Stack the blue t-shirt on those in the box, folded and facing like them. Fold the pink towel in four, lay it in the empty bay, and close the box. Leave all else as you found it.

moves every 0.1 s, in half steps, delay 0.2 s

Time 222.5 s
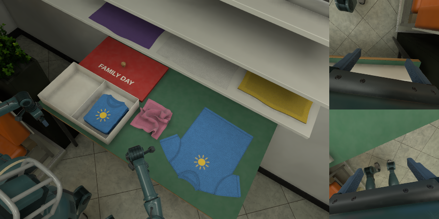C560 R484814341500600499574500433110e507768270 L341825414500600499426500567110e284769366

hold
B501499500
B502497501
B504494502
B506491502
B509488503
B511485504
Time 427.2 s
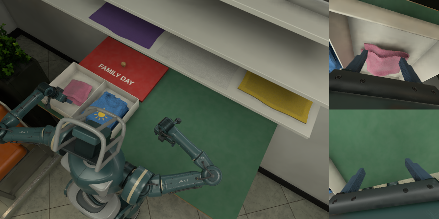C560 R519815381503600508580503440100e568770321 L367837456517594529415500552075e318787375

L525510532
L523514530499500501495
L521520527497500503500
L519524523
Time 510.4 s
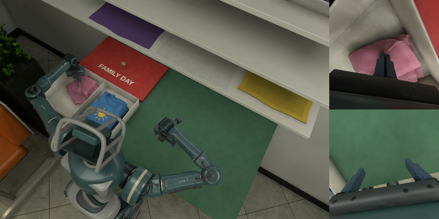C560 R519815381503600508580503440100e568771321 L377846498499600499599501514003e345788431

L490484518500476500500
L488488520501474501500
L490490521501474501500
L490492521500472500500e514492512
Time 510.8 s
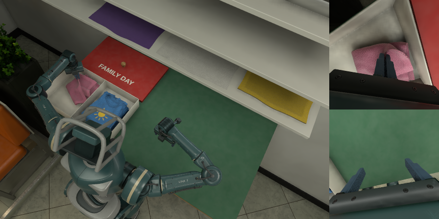C560 R519815381503600508580503440100e568771321 L375842502500600499595501530003e347787433

L488496520500474500500
L487500521501474499500
L488506522500474500500
L487508521501472501500
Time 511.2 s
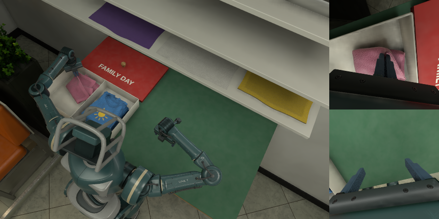C560 R519815381503600508580503440100e568771321 L373841506499600499587501549003e350786435

L490510518501474501500
L491514517500476500500
L493516515500478500500
L496518513501482501500
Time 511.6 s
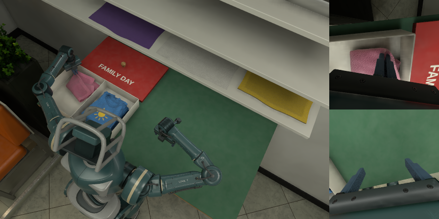C560 R519815381503600508580503440100e568771321 L370842510499600500576501565003e353787438

L498518507501488501500
L499514504500494500500
L497510503500496500500
hold
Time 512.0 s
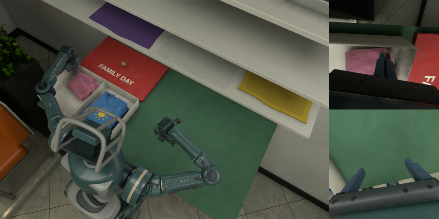C560 R519815381503600508580503440100e568771321 L369846513499600500567501574003e356788439

hold
hold
L500500500499500499510
L500500500499500499504
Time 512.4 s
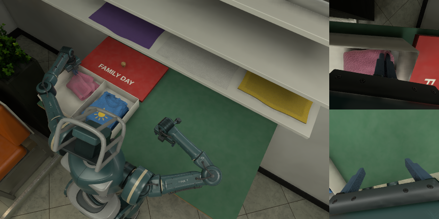C560 R519815381503600508580503440100e568771321 L369847513499600500566501575003e357789440

L500500500500500500506
hold
L499500501
hold
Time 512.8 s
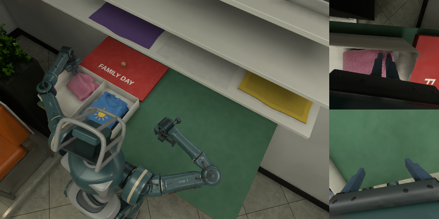C560 R519815381503600508580503440100e568771321 L369847513499600499566501575011e357789440

hold
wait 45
L500500500500500500507
L499496501
L497486503
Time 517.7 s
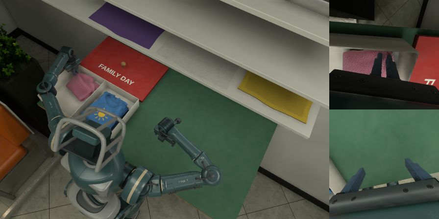C560 R519815381503600508580503440100e568771321 L369847513499600499566501575012e357789440

L497468503
L500456500
L503454497
L510458490500498500496
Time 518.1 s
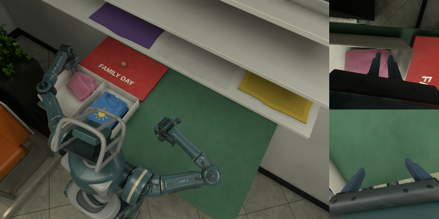C560 R519815381503600508580503440100e568771321 L368843514499600499566501575018e358788440

L516464485500494500500
L523476478500490500495
L532486475500488500500
L536492474500488500500
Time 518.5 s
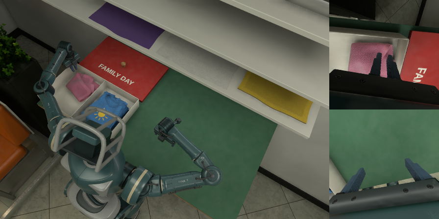C560 R519815381503600508580503440100e568771321 L371834511499600499564501577012e356785439

L539494474500490500500
L537496472500490500497
L537498472499490499500e487494493
L540500472499492499500
